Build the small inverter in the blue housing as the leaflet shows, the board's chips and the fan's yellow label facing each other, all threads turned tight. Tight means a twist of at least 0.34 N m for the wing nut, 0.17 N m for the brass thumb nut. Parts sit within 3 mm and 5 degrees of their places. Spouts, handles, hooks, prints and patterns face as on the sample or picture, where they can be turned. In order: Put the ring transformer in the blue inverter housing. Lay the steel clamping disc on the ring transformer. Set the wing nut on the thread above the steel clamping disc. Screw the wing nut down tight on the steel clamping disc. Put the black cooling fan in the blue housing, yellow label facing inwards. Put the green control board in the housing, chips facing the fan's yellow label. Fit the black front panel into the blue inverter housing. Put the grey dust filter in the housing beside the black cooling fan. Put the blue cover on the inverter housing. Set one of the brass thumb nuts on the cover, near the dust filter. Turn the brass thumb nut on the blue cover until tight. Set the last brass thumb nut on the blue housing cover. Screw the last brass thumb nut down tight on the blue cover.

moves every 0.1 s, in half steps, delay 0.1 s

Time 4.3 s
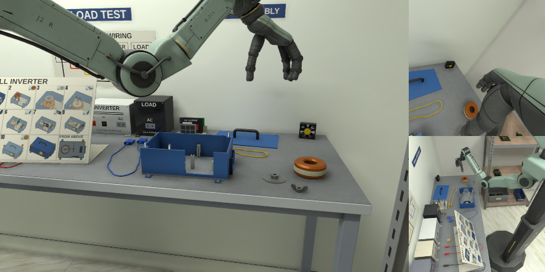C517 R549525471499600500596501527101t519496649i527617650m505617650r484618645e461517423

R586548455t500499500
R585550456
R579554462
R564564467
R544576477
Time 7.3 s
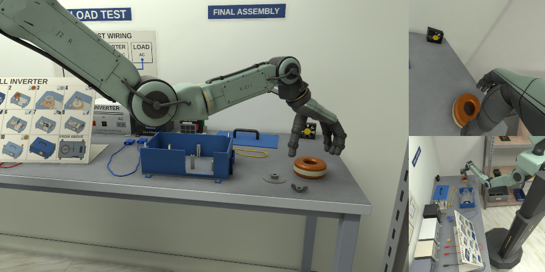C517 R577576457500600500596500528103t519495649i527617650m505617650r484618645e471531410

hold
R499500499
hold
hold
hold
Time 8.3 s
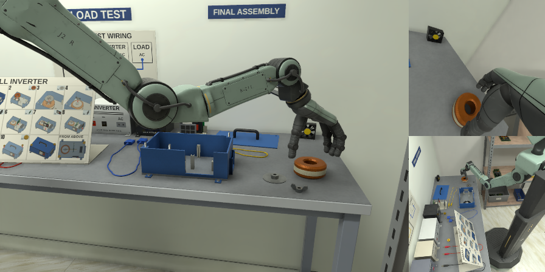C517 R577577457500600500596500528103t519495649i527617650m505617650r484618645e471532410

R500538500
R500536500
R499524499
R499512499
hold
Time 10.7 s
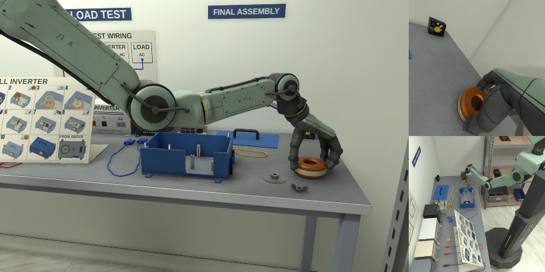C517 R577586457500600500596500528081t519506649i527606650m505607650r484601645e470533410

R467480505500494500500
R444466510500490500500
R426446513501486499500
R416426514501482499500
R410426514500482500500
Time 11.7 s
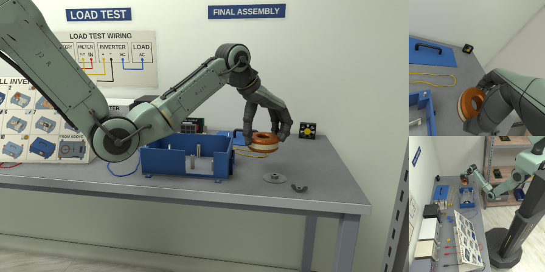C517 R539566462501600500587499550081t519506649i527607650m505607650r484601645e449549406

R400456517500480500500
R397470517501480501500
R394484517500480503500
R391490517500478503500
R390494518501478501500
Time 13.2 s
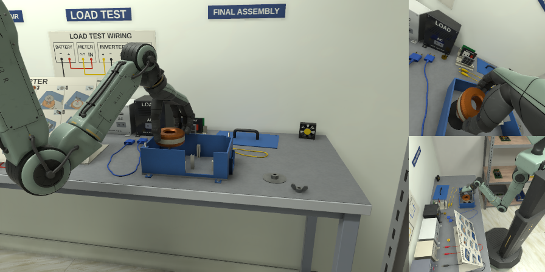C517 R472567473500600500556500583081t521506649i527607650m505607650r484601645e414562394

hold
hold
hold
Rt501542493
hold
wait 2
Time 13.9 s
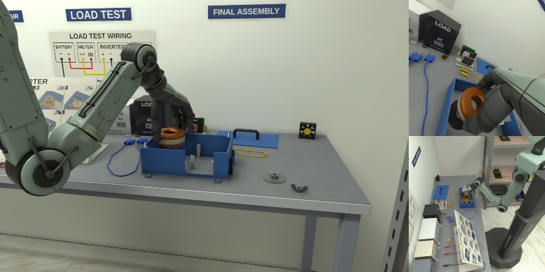C517 R472567473500600500556500583081t520506649i527607650m505607650r484601645e414562393

hold
R499490499
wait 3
R499494499499498499500
R497498497
R496504496499500499500
R495512497499500496500
R495520497
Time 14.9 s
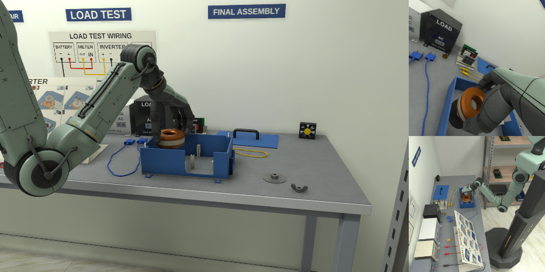C517 R472569472501600499556500583081t520506649i527607650m505607650r484601645e413562393

R497526497
R499528499
R500528500
R500524500
R499520499
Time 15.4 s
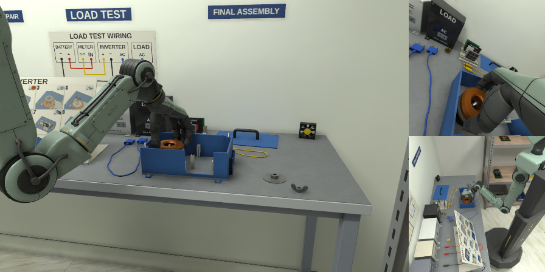C517 R472578472502600499556500583081t520506649i527607650m505607650r484601645e409563388

R499512499
R499508499
R499502499
R499500499
hold
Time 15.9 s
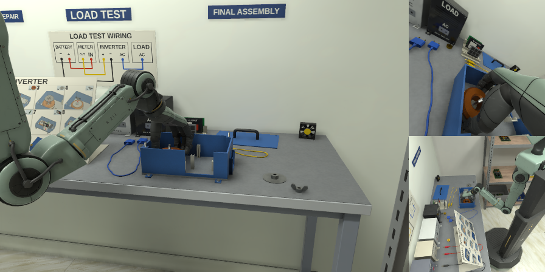C517 R472584472502600499556500583081t520506649i527607650m505607650r484601645e407563386

hold
hold
R500492500
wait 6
Rt501542494m501485498
hold
R499498499t500521499i499486500m501493499
Rt501500500i499500500m499500500
R499498499i500501500m500501500r500501500
Rt501500500
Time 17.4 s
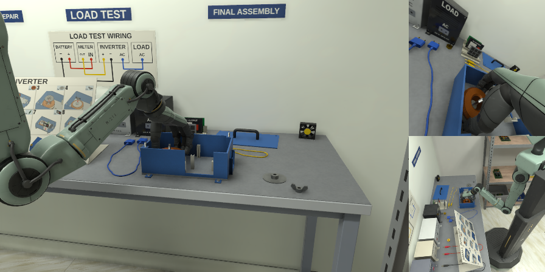C517 R472584472502600499556500583083t519505649i527608650m505608650r484601645e407563386

Rt500501500i500501500m500501500r500502500
Rt499500500m500501500r500502500
Rt500496500i500504500m500505500r500506500
Rt499493500i500506500m500505500r500510500
Rt500496500i500504500
Rt500499500i499500500m500500499r500505500
R500498500t500502500i500498500m500498500
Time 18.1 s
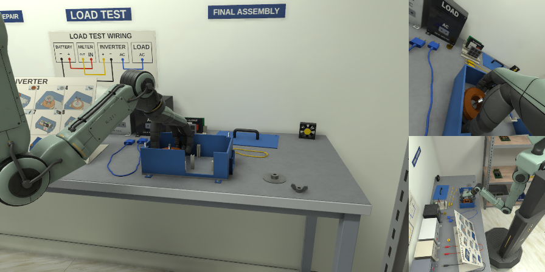C517 R472584472502600499556500583097t519498649i527615650m505614650r484611645e407563386

R500492500i500498500
R500472500
R500444500
R500424500
R500414500
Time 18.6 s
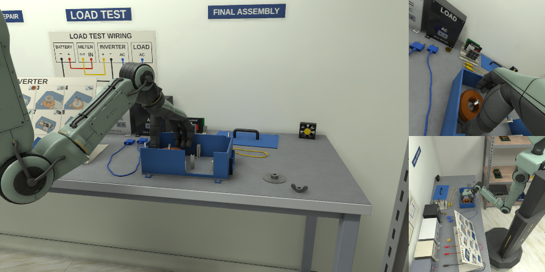C517 R471577472502600499556499583093t520500649i527612650m505612650r484613646e409563388

R501424499499500501500
R500446500
R500468500
R500486500
hold
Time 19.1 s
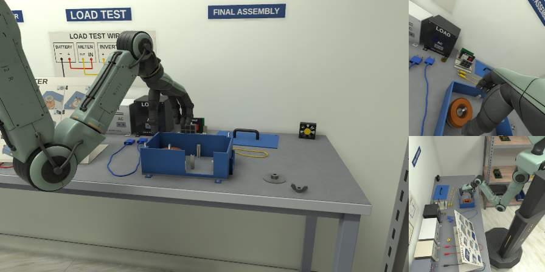C517 R471560472502600499556500583093t520500649i527612650m505612650r484613646e417561397

hold
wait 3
R501500501
hold
hold
hold
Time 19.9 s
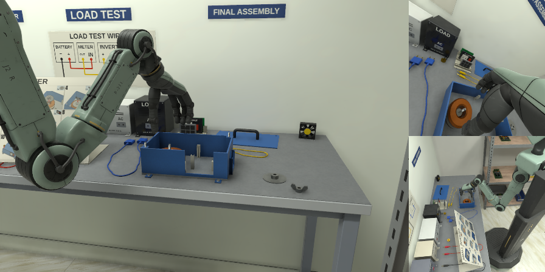C517 R472560472502600499556500583093t520500649i527612650m505612650r484613646e417561398

Rm500499500
Rt500497500i498504500m500484497r500491499
Rt500492500i495508500m501457479r500461489
Rt500489499i494510499m502449457r502440462
Rt500491499i495508499m502462452r503452442
Rm502485468r503479451
Rm501496486
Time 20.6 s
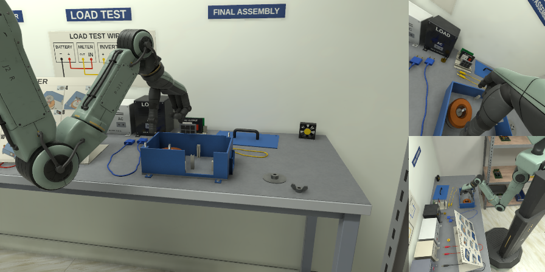C517 R472560472502600499556500583083t519488648i521624649m507556608r486551606e417561398

Rm501499493r500500492
Rm500500495
hold
R503500500
R509500498500502500500
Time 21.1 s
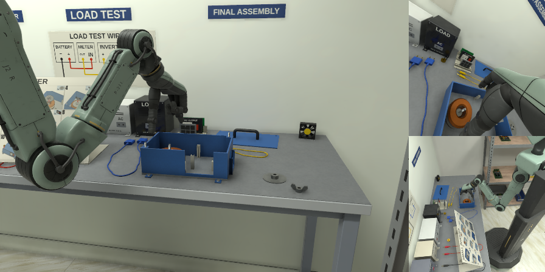C517 R472560472502600499556500583082t519487647i520624649m508553590r487548580e417561398

R523500493500506500500t500508501i500497501
R545500484500510500500t500511501i500493501
R568500477500516500500t500512501i500491501
R588500472501520501500t500511500i500490500
R599500470500522500500t500511500i500491500
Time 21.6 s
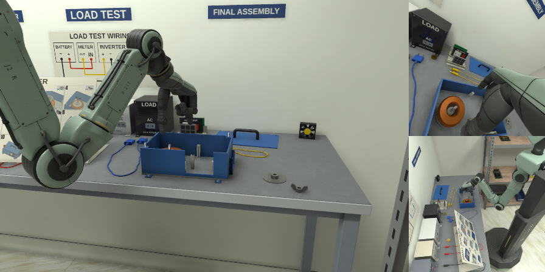C517 R481560469501600499562500578067t520498649i520616650m508553590r487548580e421560399

R602502467500524500500t500510499i500490500
R604502469500524500500t500509494i499490496
R604506469500524497500t501511486i500489490
R602512467500524497500t501510484i501490486
R602520467501524499500t501506488i502492485
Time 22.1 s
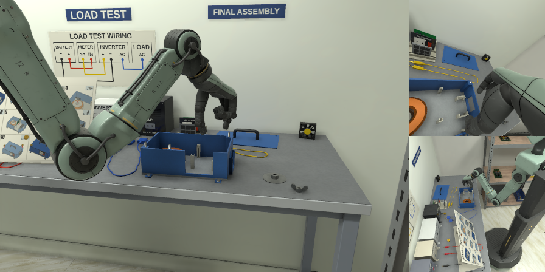C517 R510560460500600499578501563040t520516642i520598645m508553590r487548580e434557401

R602524467501524499500t501506493i502492490
R601526469500524497500t501507497i501492496
R597530470500524497500t501503498i501497499
R588538472500522497500i500497500
R572548478500518497500i500498500
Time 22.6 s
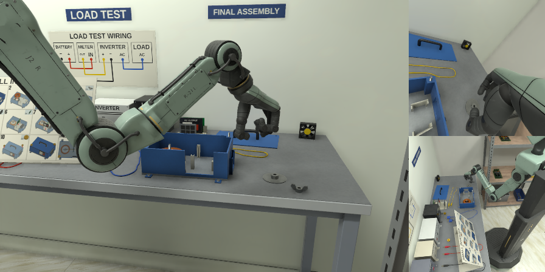C517 R538567451499600500590501544023t522527629i522585631m508553590r487548580e446552402

R549564486500512497500t500503500
R527572492500506497500t500502500i500498499m500500499r500500499
R510568496t500507499i501493498m500500497r500500497
R501554499t500501500i500501500m500500499r500500499
R499532501i500502501m500500501r500500501
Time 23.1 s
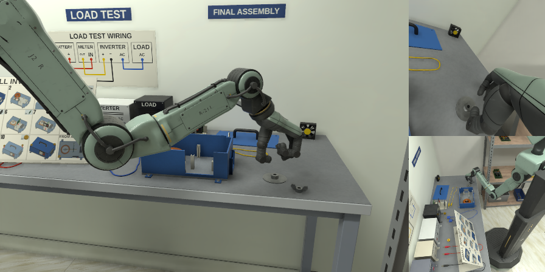C517 R551584447499600500594501535018t522530628i523581630m508553589r487548579e448551400

R499514501
R499504501500502500500
hold
hold
hold
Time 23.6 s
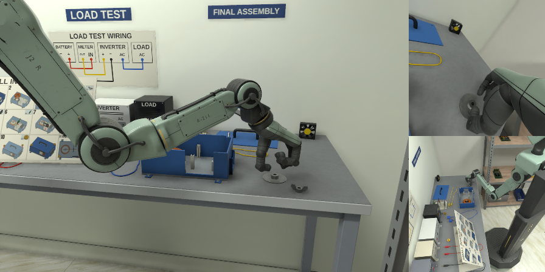C517 R550588447500600500594500534019t522529628i523582631m508553590r487548580e447552400

hold
R500504500
R500510500
R500520500
R500528500
R500524500
R500514500
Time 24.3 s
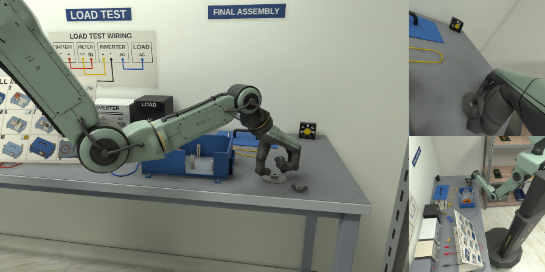C517 R550593447500600500594500534019t522529628i523582631m508553590r487548580e446552400

R500506500
R500502500
hold
Rt500503500i500496500
Rt500505500i500495500
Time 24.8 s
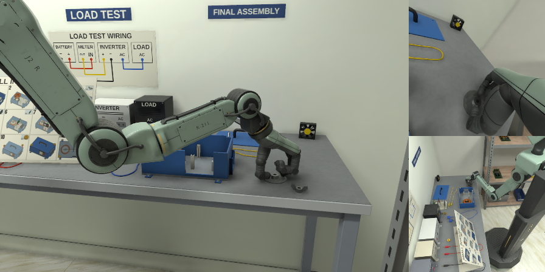C517 R551595447500600500594500534019t522529629i523582631m508553590r487548580e446552400

Ri500495500
Rt500503500i501495500
Rt500502500i501495500
Rt500499500i501495500
Rt500497500i500495500
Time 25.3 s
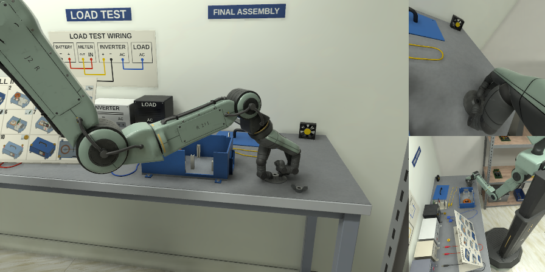C517 R551595447500600500594500534010t522535629i524574631m508553590r487548580e446552400

Rt500501499i500499499
Rt500505498i500498498m500500497r500500497
Rm500499496r500500496
Rt500504499i500496498m500500496
Ri501495498m500500496r500500496
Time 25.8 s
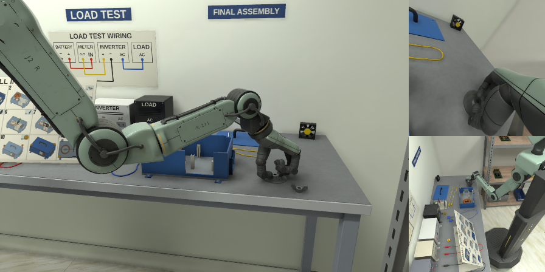C517 R551595447500600500594500534007t522536628i524573630m508552586r487548577e446552400

Rt500503499m500500496
Rm500500496r500500497
Rt500503499m500500496r500501497
R500498500m500500496r500501497
R500494500i501494498m500500497r500501497
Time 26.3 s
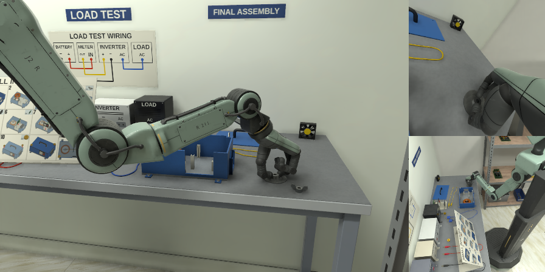C517 R551595447500600500594500534007t522537628i524573630m508553580r487549572e446552400

R500482500t500504499m500501497r500501497
R500464500t500504498
R494448503m500501498r500501498
R486432505500498500500r500502499
R467430511t500505498i501494497
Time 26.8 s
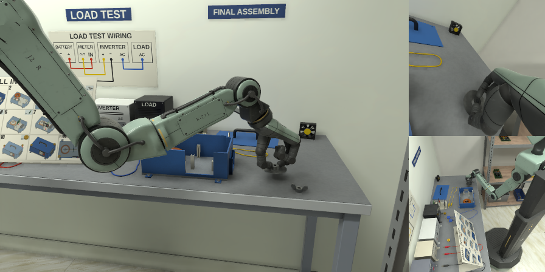C517 R550585448500600500594500534007t522537629i524573631m508554576r487551568e447552400

R444440518500496500500i501493497
R424452526499494501500t500506497i501492496
R409462528499494501500t501507497i502491496
R402468531500494503500
R399472531500492503500
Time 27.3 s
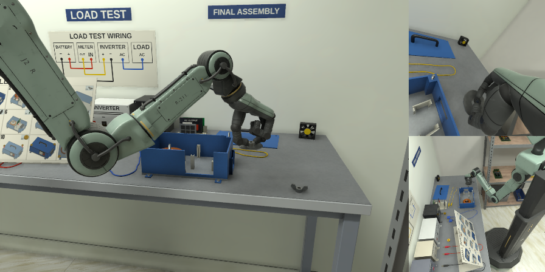C517 R530571454501600500593499538007t523537628i524572631m508554575r487552567e440555401

R399478531499492501500
R398486533500494503500
R395492533500494503500
R393500534500492503500
R396506534500492503500
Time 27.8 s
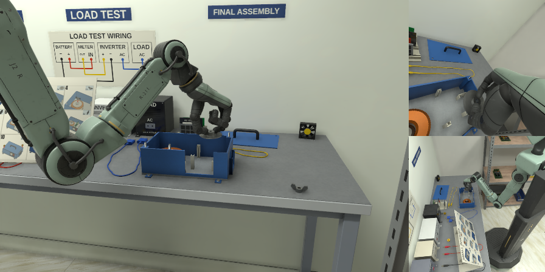C517 R502566463501600500590499544007t523537628i525572631m508554575r487552567e426559400

R398510533500492503500
R403516530500494503500
R418524525500494503500
R441528518
R465528512
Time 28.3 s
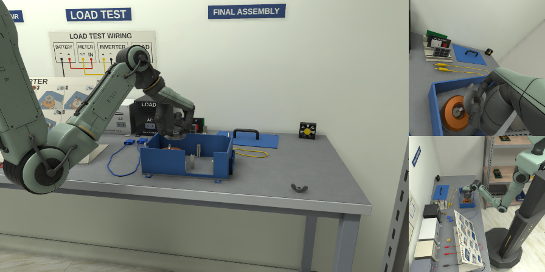C517 R477570471500600500587500549007t523537628i525572631m508554575r487552567e413562395

R483524505500498500500
R496514501t500506498i501493496
R500506500501500501500t499503499i500495497
Ri500495498m500500501r500499501
Rm500500502
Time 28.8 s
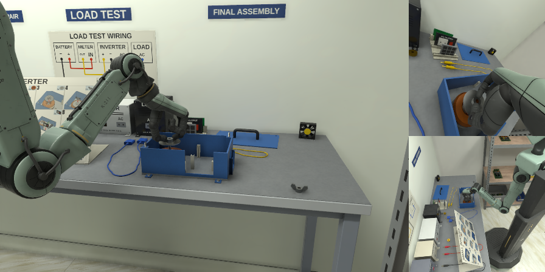C517 R473575472499600500587500550007t523536629i524572631m508554575r487552567e410563391

Rr500499502
Rm500500502
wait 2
R500500500
R500500500499500501500
R500502500497500503500
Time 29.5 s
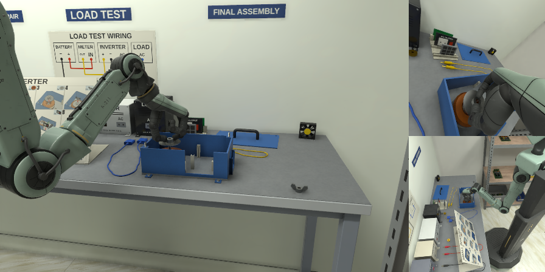C517 R473575472499600500587501550008t522536629i524572631m508554578r487551569e410563391

R500502500497500503500
R499504499497500503500
R499506499
R500508500
R500510500
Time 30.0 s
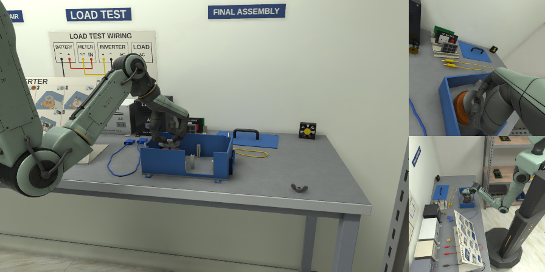C517 R473576471497600498587504550008t522536629i524572631m508554578r487551569e411562392

R500512500
R500512500
R500510500
R500510500
R500510500
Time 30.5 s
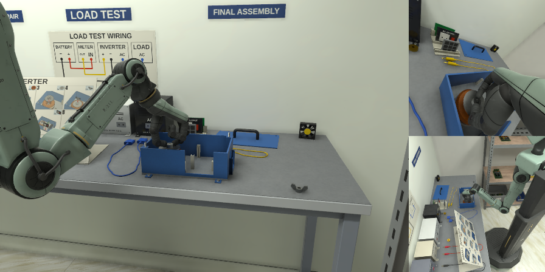C517 R473579472497600498587504550008t522536629i524572631m508554578r487551569e410563391

R500510500
R500510500
R500510500
R500508500
R500506500
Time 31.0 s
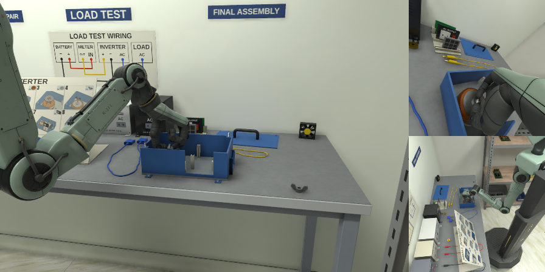C517 R473582472497600498587504550008t522536629i524572631m508554578r487551569e409563390

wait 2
Rt500502499i501496498
Rt500501500i500499500
Rt500499500i500501500
hold
Rt500499500i500501500
R500502500t500499500i500501500
Rt500496500i500503500
Rt500492501i499509499m500499503r500499503
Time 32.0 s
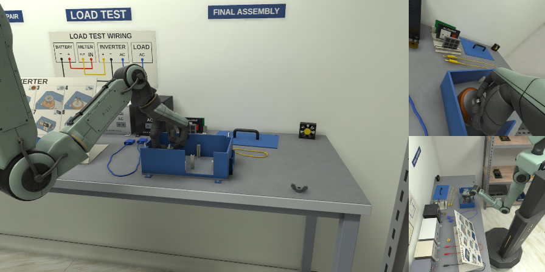C517 R473583472497600498587504550010t522535629i524574631m508554578r487551569e409563390

Rt500495500i499510499m500499506r500499506
Rt500499500i499508500m500499508r500498507
Rt500503499i499504500m500500507r500499506
R500496500r500499504
R501490499i499501500m500500502
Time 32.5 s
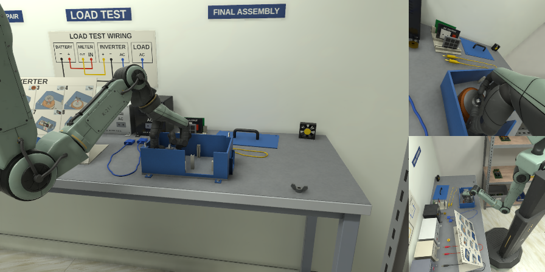C517 R473583472497600498587504550019t522530629i523584630m508552587r487549577e409563389

R507476496500498500500i500498500m500500501
R517462492500496500500i500499500m500500501r500500501
R538458482500492500500t500501500i501496500
R558464472500486500500t500501500i500499500
R579474462500482500500t500503499i500497499m500500498r500500498
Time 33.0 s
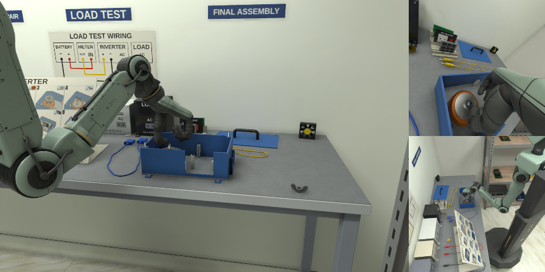C517 R478576469497600498585503553017t522531628i523583630m508553589r487548580e412562392

R593480457501482499500t500501500i500498500m500500501r499500500
R596486454501480499500m500499500r500500499
R596488454500480497500t500499501i500500501m500500501r500500501
R597488453500480497500t500501500i500499500
R597490453501480499500t500499500i500500501
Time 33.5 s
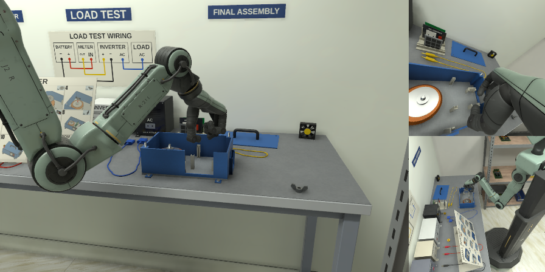C517 R502570458498600498574503568014t522533628i523581630m508552589r486548579e425560395

R597496453501480499500t500499500
R596504451500480497500
R596510451500480497500
R597512453501480499500i500500499
R597514453501480499500
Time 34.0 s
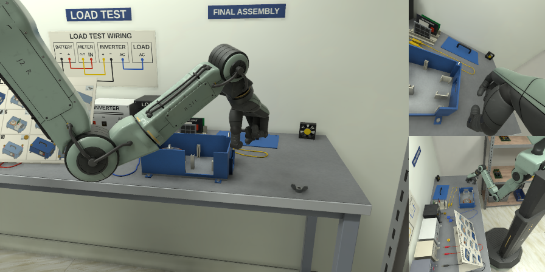C517 R530570444499600499558501581015t522532628i523581631m508552589r486548580e445554395

R595514453501482499500
R589518458501482499500
R581524462500482497500
R565536468500488497500
R547550477500492497500
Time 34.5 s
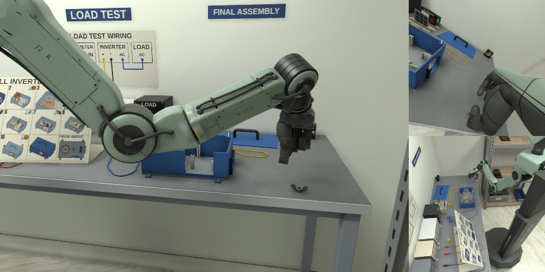C517 R556575432499600500542500591015t522532628i523581630m508552589r486548580e466541390

R525552489499494499500
R509544498
R499530501
R499514501
hold
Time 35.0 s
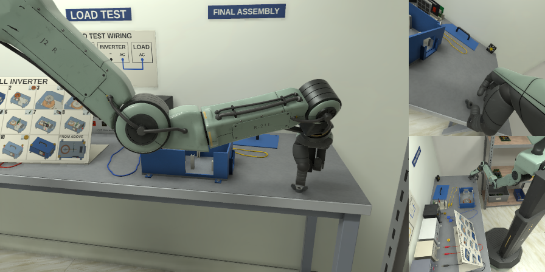C517 R562587428499600500537500593015t522532628i523581630m508552589r486548580e471537389

hold
hold
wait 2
R499504501
R497510500
R497522500
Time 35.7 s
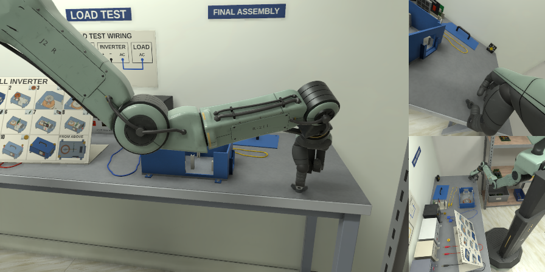C517 R562588429500600500538500593015t522532628i523581630m508552589r486548580e471538389

R500530500
R500528500
R500520500
R499512499
R500504500
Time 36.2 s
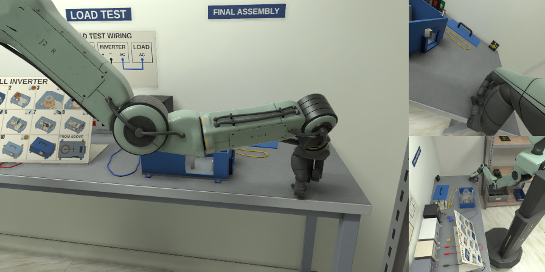C517 R562594429500600500538500593015t522532628i523581630m508552589r486548580e470538389

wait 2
Rt500501500i500499500
Rt500505500i501495500
hold
Ri500495500
Ri500496500
